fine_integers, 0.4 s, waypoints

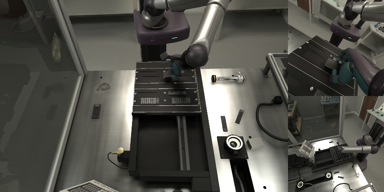R 456 15 961, -1 -23 -97, -100 7 0, 17, tips 17 24 107, 17 67 108, 7 45 63, -10 43 56, -22 42 51. Base. Camera 1159 -148 1706, -63 3 -78, 12 99 -6
45626,1504,96114,20215,-21669,2415,1706,1723,2408,10712,1712,6734,10801,664,4494,6266,-974,4268,5577,-2165,4201,5093,0,0,0

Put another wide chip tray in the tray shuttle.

46103,4712,94695,19286,-22485,2218,171,1720,3011,10468,1813,5833,10404,666,4501,6265,-984,4287,5541,-2093,4113,5163,52,-63,11
